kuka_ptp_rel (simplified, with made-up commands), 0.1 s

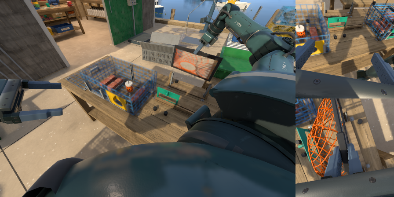R joints 95 85 -81 55 -83 85 -43, 414 -691 354, 37 7 -93, 21 -98 1, 13. L joints 48 31 -28 106 -76 82 -40, 424 40 406, -11 -89 -44, -99 13 -2, 110. Torso joints 446. Base. Head -38 48. Camera 91 -49 633, 53 -41 -74, -62 -79 0

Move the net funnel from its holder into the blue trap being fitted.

R: PTP_REL {A1 0.32, A2 0.47, A3 0.75, A4 5.59, A5 -2.25, A6 -0.31, A7 9.79}
R: GRIP(6.9)
